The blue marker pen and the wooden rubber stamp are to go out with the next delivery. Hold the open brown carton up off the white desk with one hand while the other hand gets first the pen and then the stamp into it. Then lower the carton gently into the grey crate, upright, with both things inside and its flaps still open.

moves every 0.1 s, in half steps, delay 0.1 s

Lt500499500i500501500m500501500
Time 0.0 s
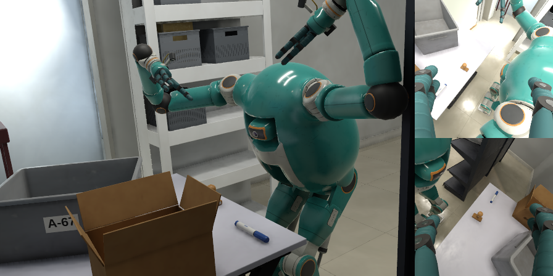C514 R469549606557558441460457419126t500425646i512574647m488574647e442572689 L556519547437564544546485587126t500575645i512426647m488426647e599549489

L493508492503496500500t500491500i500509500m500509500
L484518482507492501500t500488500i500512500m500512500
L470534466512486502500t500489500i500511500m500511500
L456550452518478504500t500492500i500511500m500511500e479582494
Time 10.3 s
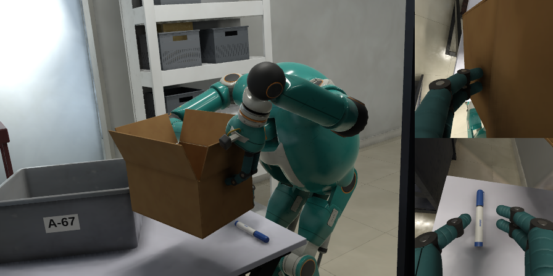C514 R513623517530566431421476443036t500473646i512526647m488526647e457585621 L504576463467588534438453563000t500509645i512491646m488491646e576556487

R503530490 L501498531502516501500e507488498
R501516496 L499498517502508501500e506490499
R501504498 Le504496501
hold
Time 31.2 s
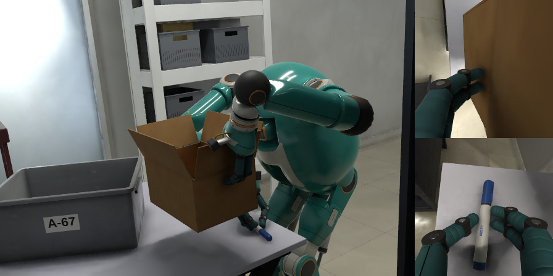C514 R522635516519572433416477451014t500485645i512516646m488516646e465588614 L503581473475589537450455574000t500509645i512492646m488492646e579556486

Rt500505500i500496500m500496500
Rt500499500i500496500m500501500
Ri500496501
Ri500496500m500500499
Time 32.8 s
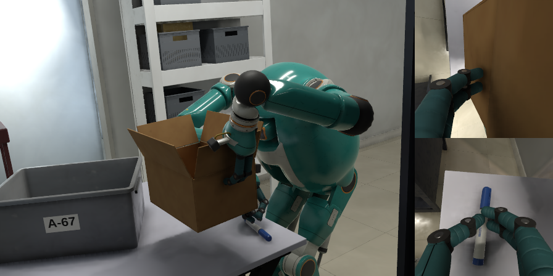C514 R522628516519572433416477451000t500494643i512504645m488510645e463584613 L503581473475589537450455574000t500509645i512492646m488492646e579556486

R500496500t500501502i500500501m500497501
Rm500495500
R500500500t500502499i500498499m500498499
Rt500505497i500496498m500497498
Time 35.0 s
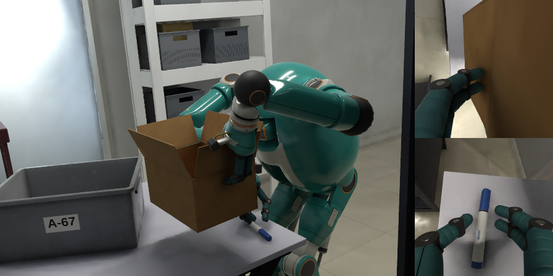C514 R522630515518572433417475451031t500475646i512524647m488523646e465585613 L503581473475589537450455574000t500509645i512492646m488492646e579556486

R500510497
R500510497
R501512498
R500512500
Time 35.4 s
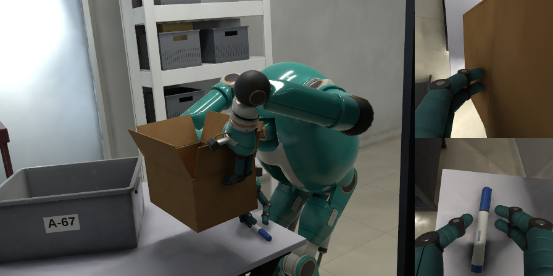C514 R522633515518572433417475451031t500475646i512524647m488523646e466587613 L503581473475589537450455574000t500509645i512492646m488492646e579556486

R500510500
R500510500
R500512500499500502500
R500512500
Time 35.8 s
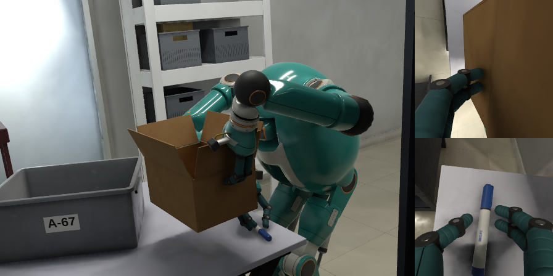C514 R522635515518572433417475451031t500475645i512524647m488523646e466589613 L504581473475589537450455574000t500509645i512492646m488492646e579556486

R500500500500500500500
Lt500484492
hold
Rt500499500
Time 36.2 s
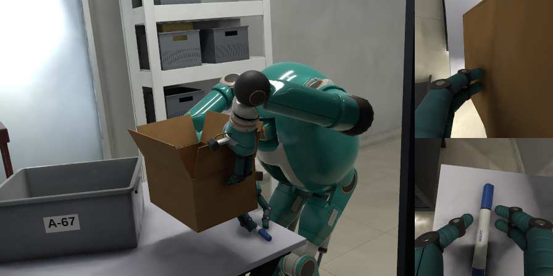C514 R522635515518572433417475451031t500476645i512524647m488523646e466589613 L503581473475589537450455574000t500509645i512492646m488492646e579556486

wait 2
R500502500t500501500i500498500m500499500
R500504500t500504500i500495500m500496500
R500506500
R500506500t500504500i500495500m500496500
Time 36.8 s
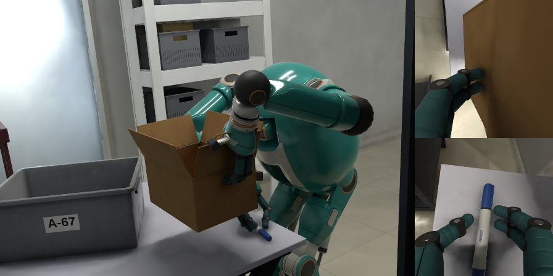C514 R522635515518572433417475451025t500478645i512520647m488521646e466589613 L504581473475589537450455574000t500509645i512492646m488492646e579556486

Rt500504500i500495500m500496500
Rt500504500i500495500m500496500
R497500500t500504500i500495500m500496500
R500492500t500503501i500495500m500495500
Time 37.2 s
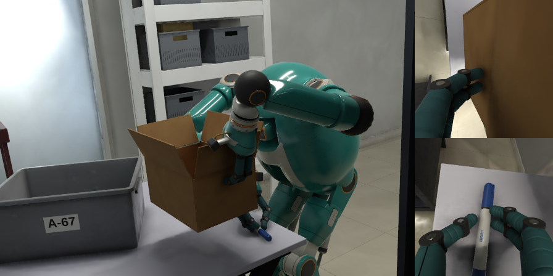C514 R522635515518572433417475451015t500483645i512515647m488517646e466589613 L504581473475589537450455574000t500509645i512492646m488492646e579556486

R500482500t500503501i500495500
R500474500t500504500i500495500m500495500
R500466500t500505500i500495500m500495500
R501464498t500505500i500495500m500495500
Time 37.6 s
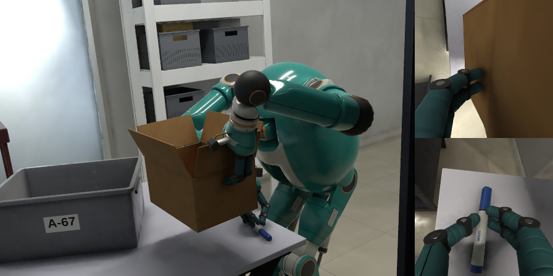C514 R522630515518572433417475451006t500488645i512509647m488511647e465587613 L503581473475589537450455574000t500509645i512492646m488492646e579556486

R500478500t500505500i500495500m500495500
Rt500505500m500495500
Rt500501500i500499500m500499500
Rt500504498i500496498m500497498
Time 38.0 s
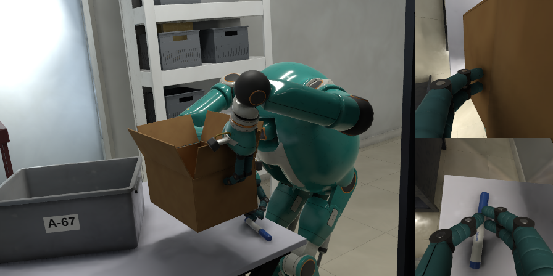C514 R522627515518572433417475451000t500494645i512504646m488505646e465585612 L503581473475589537450455574000t500509645i512492646m488492646e579556486

Rt500507496i500493497m500495497
Rt500510496i500492497m500493498
Rt500506497i500496498m500496499
Rt500495500i500506500m500506501
Rt500483501i500517501m500517501
Rt500480502i500519501m500519501
Ri500516501m500515501
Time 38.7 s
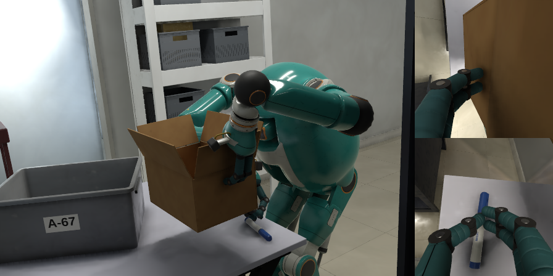C514 R522627515518572433417475451009t500486645i512512646m488513646e465585612 L503581473475589537450455574000t500509645i512492646m488492646e579556486

hold
hold
hold
R500502500
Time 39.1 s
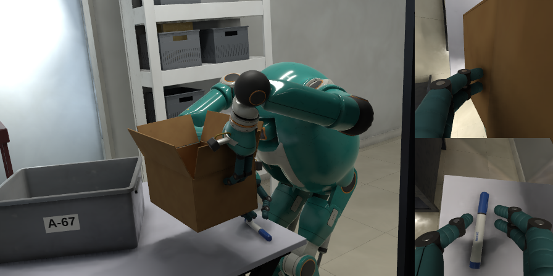C514 R522627515518572433417475451031t500475646i512523647m488524647e465585612 L503581473475589537450455574000t500509645i512492646m488492646e579556486

R500506500
R500510500
R500510500
R500512500502500501500
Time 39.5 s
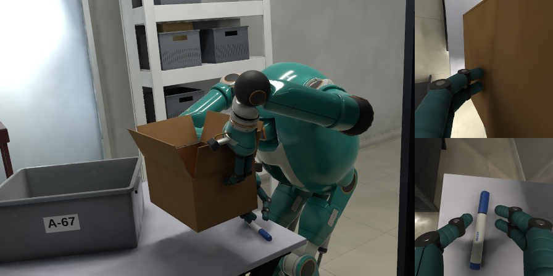C514 R522629515518572433417475451032t500475646i512524647m488524647e465586612 L503581473475589537450455574000t500509645i512492646m488492646e579556486

R500512500
R502512501e501500498
R502510501
R500510500
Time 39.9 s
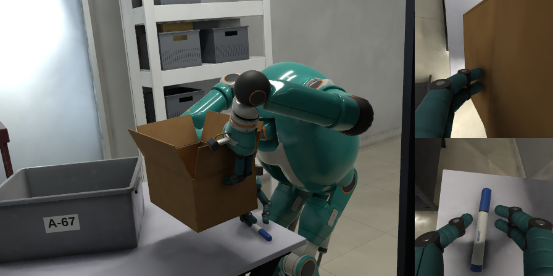C514 R522631515517572433417475451032t500475646i512524647m488524647e466587612 L503581473475589537450455574000t500509645i512492646m488492646e579556486

R500510500
R500510500
R500512500
R500512500
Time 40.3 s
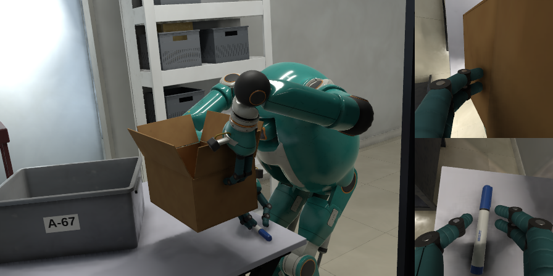C514 R522634515518572433417475451032t500475646i512524647m488524647e466588613 L503581473475589537450455574000t500509645i512492646m488492646e579556486

R500510500
R500510500
R500500500
Rt500499500
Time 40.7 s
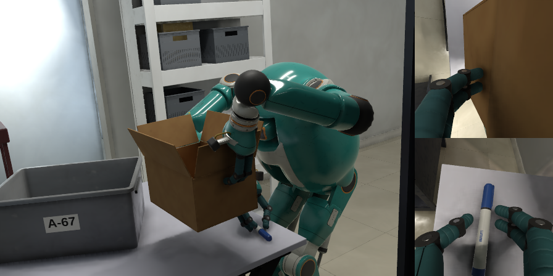C514 R523635515518572433417475451031t500476646i512524647m488524647e466589613 L504581473475589537450455574000t500509645i512492646m488492646e579556486

hold
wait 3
R500502500t500501500i500498500m500499500
R500506500t500505499i500496499m500496499
Rt500508498i500493498m500493498
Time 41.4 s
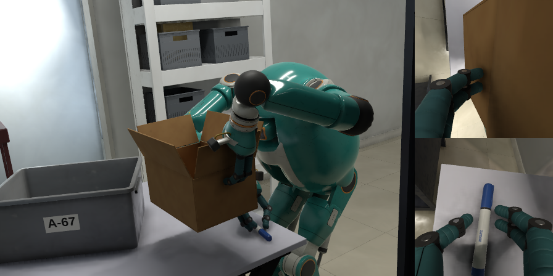C514 R523635515518572433417475451029t500477645i512522647m488523647e466589613 L504581473475589537450455574000t500509645i512492646m488492646e579556486

Rt500510497i500492498m500492498
Ri500493498m500493498
Rt500506499i500495499m500495499
Ri500496499m500496499
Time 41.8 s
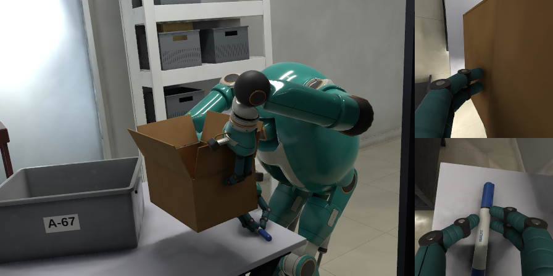C514 R522636515518572433417475451012t500486643i512514645m488515645e467589613 L503581473475589537450455574000t500509645i512492646m488492646e579556486

Rt500502500i500498500m500497500
Rt500501500
hold
Rt500502500i500499501m500497500
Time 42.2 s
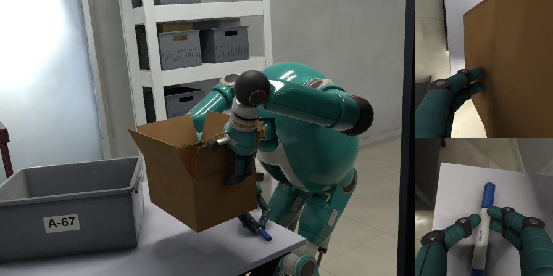C514 R522636515518572433417475451010t500487643i512512644m488515645e467589613 L503581473475589537450455574000t500509645i512492646m488492646e579556486

Ri500499500
hold
Rt500500499m500499500
Rt500499500i500502500m500501500
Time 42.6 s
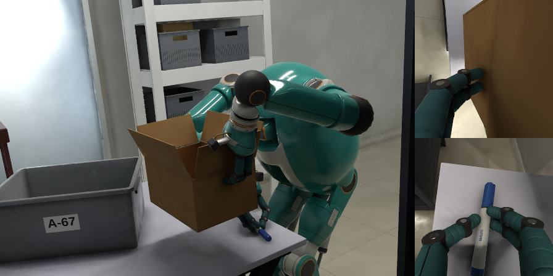C514 R522635515518572433417475451009t500487643i512512645m488515646e467589613 L503581473475589537450455574000t500509645i512492646m488492646e579556486

Rt500497500i500503500m500502499
Ri500503500
hold
Rt500498500i500503500m500501500
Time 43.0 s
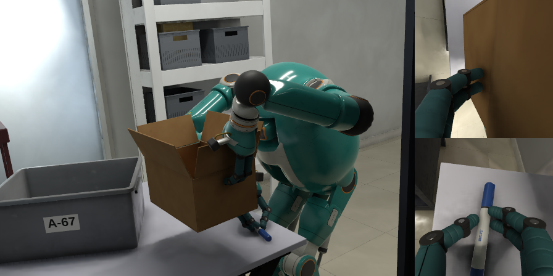C514 R522636515518572433417475451014t500484644i512514645m488517645e467589613 L503581473475589537450455574000t500509645i512492646m488492646e579556486

R500504500t500497501i500504501m500502501
R500506500t500500502i500500502m500499502
Rm500498501
Rt500501502m500496501
Rt500502501i500496500m500495500
